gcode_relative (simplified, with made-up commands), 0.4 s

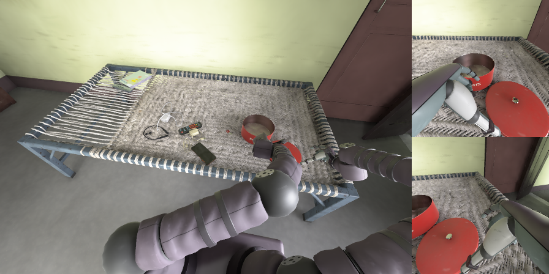R 630 -435 520, 33 47 -82, 84 -55 2, 81, tips 15 -24 137, 15 109 141, 7 35 80, -9 32 70, -22 32 63. L 651 -238 521, 23 -53 -82, -93 -36 -3, 82, tips 16 25 137, 15 -109 141, 6 -35 80, -9 -32 70, -22 -32 62. Camera 48 11 1265, 63 12 -77, 18 -98 0

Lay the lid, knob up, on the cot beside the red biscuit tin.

T1 G91 G1 X-6.2 Y-9.0 Z62.2 A0.0 B0.0 C0.0 S81.4
T2 G91 G1 X-2.4 Y78.3 Z33.2 A0.0 B0.0 C0.0 S81.7
